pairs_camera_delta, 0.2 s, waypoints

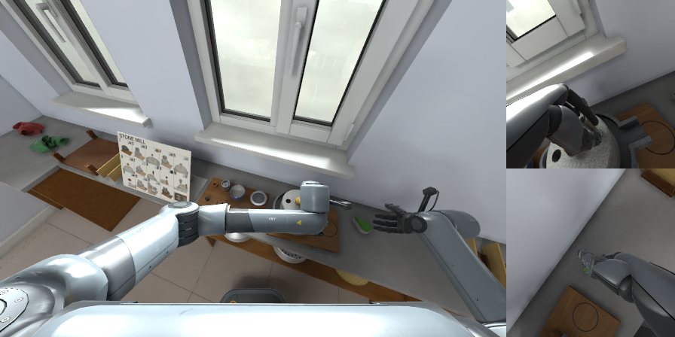R 456 174 641, -64 -1 77, 68 46 57, 9, tips 71 87 86, 30 109 119, 6 116 126, -18 110 120. L 231 130 655, 16 68 72, -18 74 -65, 3, tips 17 -33 123, 25 -59 124, 6 -45 64, -14 -43 57. Base. Head 0 50. Camera 783, 0 -64 -77

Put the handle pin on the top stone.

R: position x=+0 y=+0 z=+0 grip=+1 thumb thumb_x=+0 thumb_y=+0 thumb_z=+0 index index_x=+0 index_y=-1 index_z=+0 middle middle_x=+0 middle_y=+0 middle_z=+0 ring ring_x=+0 ring_y=+0 ring_z=+0 | L: position x=-1 y=-2 z=-2 grip=+7 thumb thumb_x=+0 thumb_y=+5 thumb_z=+0 index index_x=+0 index_y=-6 index_z=+0 middle middle_x=+0 middle_y=+0 middle_z=+3 ring ring_x=+0 ring_y=+1 ring_z=+3 | head pan=+0.1 tilt=+0.0
